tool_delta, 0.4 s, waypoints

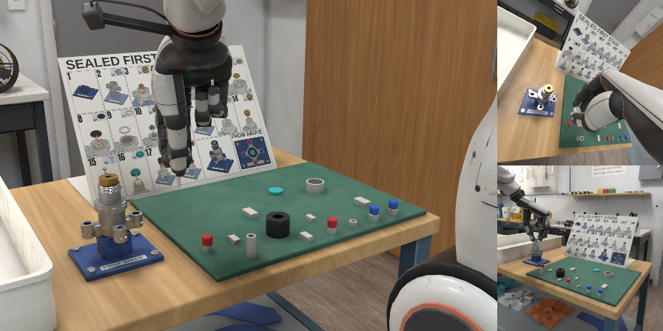R -102 239 738, -1 100 0, -18 0 98, 13, tips 21 49 177, 34 84 179, 9 82 178, -14 60 82, -31 59 74. Base. Camera 406, 0 32 95, 100 0 0

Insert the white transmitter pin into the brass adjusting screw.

R575518471499500554487t501507498i499496499m500498499r500500500l501499500 B500500500
